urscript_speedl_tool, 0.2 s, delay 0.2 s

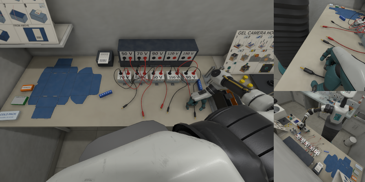R 361 688 257, -5 88 -47, -100 0 9, 42, tips 14 8 118, 15 87 120, 6 44 74, -10 40 66, -22 39 60. Base. Head -20 60. Camera 713, 0 87 49, 100 0 0

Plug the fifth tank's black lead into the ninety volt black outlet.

speedl(in_tool([0.049, 0.033, 0.037, -0.08, 0.00, 0.23]), a=5)
rq_move(143)
set_thumb([0.000, 0.000, 0.000])
set_index([0.000, 0.000, 0.000])
set_middle([0.000, 0.000, 0.000])
set_ring([0.000, 0.000, 0.000])
set_little([0.000, 0.000, 0.000])
set_base([0.000, 0.000, 0.00])
set_head([0.00, 0.00])
